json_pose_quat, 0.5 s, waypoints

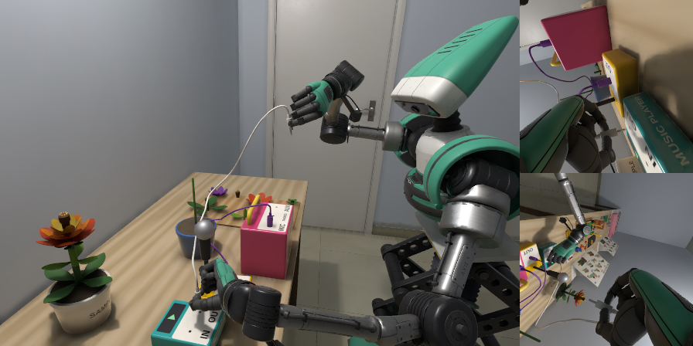R 491 178 398, 86 18 -48, -20 98 -1, 1, tips 18 34 106, 19 55 108, 7 45 62, -10 43 55, -22 42 51. L 637 425 78, 90 -3 -44, 2 100 -3, 1, tips 16 -34 107, 19 -55 108, 7 -45 62, -10 -44 55, -22 -42 51. Base. Camera 399 892 527, 20 -92 -33, -98 -21 1
{"right": {"position": [0.491, 0.178, 0.398], "rotation": [0.509, -0.089, 0.855, 0.050], "gripper": 0.001, "thumb": [0.018, 0.034, 0.106], "index": [0.019, 0.055, 0.108], "middle": [0.007, 0.045, 0.062], "ring": [-0.010, 0.043, 0.055], "little": [-0.022, 0.042, 0.051]}, "left": {"position": [0.637, 0.425, 0.078], "rotation": [0.529, 0.001, 0.848, -0.020], "gripper": 0.001, "thumb": [0.016, -0.034, 0.107], "index": [0.019, -0.055, 0.108], "middle": [0.007, -0.045, 0.062], "ring": [-0.010, -0.044, 0.055], "little": [-0.022, -0.042, 0.051]}, "base": [0.000, 0.000, 0.000]}

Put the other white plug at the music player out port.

{"right": {"rotation": [0.509, -0.088, 0.855, 0.049], "gripper": 0.000, "thumb": [0.019, 0.042, 0.103], "index": [0.020, 0.047, 0.103], "ring": [-0.010, 0.043, 0.056]}, "left": {"position": [0.636, 0.424, 0.071], "gripper": 0.000, "thumb": [0.018, -0.043, 0.102], "index": [0.021, -0.047, 0.103], "ring": [-0.010, -0.043, 0.056], "little": [-0.022, -0.041, 0.051]}}
